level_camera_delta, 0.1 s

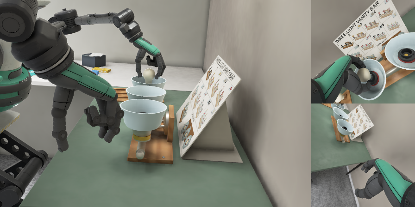R -101 224 506, 1 100 -1, 75 0 66, 62, tips 14 8 124, 23 85 125, 6 85 126, -10 40 66, -22 39 60. L -9 276 1224, -1 100 -1, -100 -1 6, 47, tips 16 -16 124, 24 -77 125, 7 -78 125, -10 -40 66, -22 -39 60. Base. Camera 457, 2 30 95, 100 -6 0

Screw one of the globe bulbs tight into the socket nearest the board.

R500500500500500500501t500500500i500500500m500500500r500500499l501500500 L500500500501444500499t500500500m500501500r500499500l500500499 B500500500
